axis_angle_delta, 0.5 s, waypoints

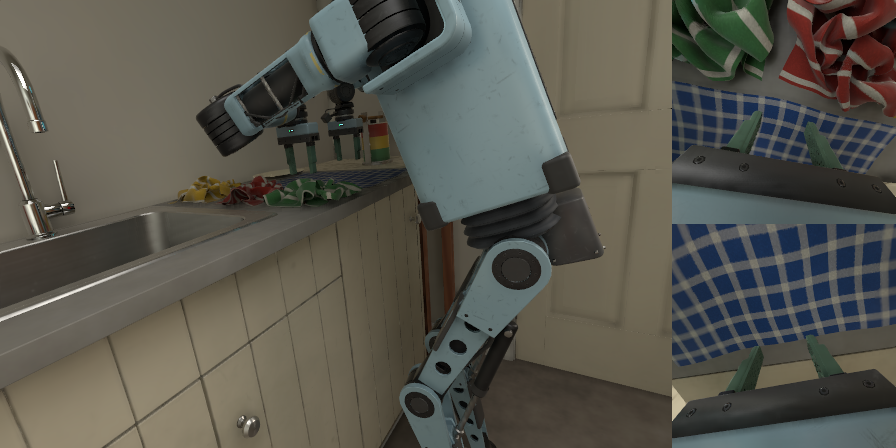R 419 -295 963, 0 0 -100, 100 -2 0, 61. L 419 -25 963, 0 0 -100, 100 -5 0, 60. Base. Camera -163 771 1064, 51 -82 -26, -86 -50 -12

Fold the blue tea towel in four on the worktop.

right position: 0.0 0.0 -3.9; rotation: 0.14 -0.72 0.68 0.1
left position: 0.1 0.2 -3.8; rotation: 0.18 -0.23 0.96 2.0
base: 0.0 0.0 0.0
